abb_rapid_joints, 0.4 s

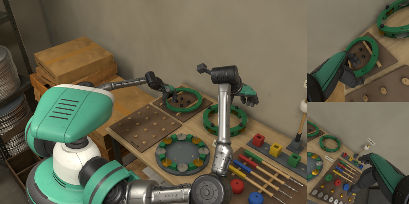R joints 132 59 -75 89 -94 98 -151, 535 -307 417, 0 0 -100, 100 0 0, 96, tips 15 -12 123, 21 106 124, 4 106 125, -13 107 122, -28 104 102. L joints 95 35 -85 62 65 -56 33, 735 228 62, 0 1 -100, -100 1 0, 44, tips 15 -17 124, 24 -76 125, 6 -76 125, -10 -40 66, -21 -39 59. Torso joints 173. Base. Camera -223 -769 1107, 52 61 -60, 73 -68 -6
T_ROB_R: MoveAbsJ [131.8,58.8,-74.7,89.1,-94.1,98.4,-150.5], vmax, fine, tool0;
T_ROB_R: g_MoveTo 96.0;
T_ROB_R: Set_thumb [15.0,-12.0,123.1];
T_ROB_R: Set_index [21.1,105.6,124.2];
T_ROB_R: Set_middle [4.0,106.3,125.3];
T_ROB_R: Set_ring [-12.5,106.7,121.6];
T_ROB_R: Set_little [-28.1,104.4,102.2];
T_ROB_L: MoveAbsJ [95.0,35.1,-84.8,62.3,64.8,-55.6,32.8], vmax, fine, tool0;
T_ROB_L: g_MoveTo 43.8;
T_ROB_L: Set_thumb [15.3,-17.3,124.1];
T_ROB_L: Set_index [23.9,-76.3,125.2];
T_ROB_L: Set_middle [5.8,-75.9,124.9];
T_ROB_L: Set_ring [-9.8,-40.0,66.0];
T_ROB_L: Set_little [-21.0,-39.4,59.1];
Set_torso [172.9];
Set_base [0.0,0.0,0.0];

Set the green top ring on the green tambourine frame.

T_ROB_L: MoveAbsJ [94.2,34.5,-87.0,61.1,65.0,-53.0,33.5], vmax, fine, tool0;
T_ROB_L: g_MoveTo 43.7;
T_ROB_L: Set_thumb [15.4,-17.7,124.3];
T_ROB_L: Set_index [23.9,-75.9,125.2];
T_ROB_L: Set_middle [5.8,-75.8,125.0];
T_ROB_L: Set_ring [-9.6,-40.0,66.1];
T_ROB_L: Set_little [-21.3,-39.3,58.5];
